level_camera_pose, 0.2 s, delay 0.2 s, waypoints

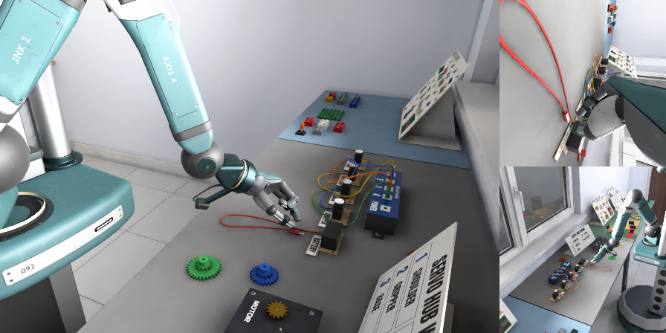R 93 418 613, 64 70 -34, 47 0 88, 5, tips 15 32 124, 15 61 125, 6 44 74. Base. Camera 452, 0 44 90, 100 -1 0
R523604403564570466547500588005t500500500i500500500m500500500 B500500500

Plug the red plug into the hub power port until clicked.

R523608403563570466547500588000t502511497i501491498m500500495
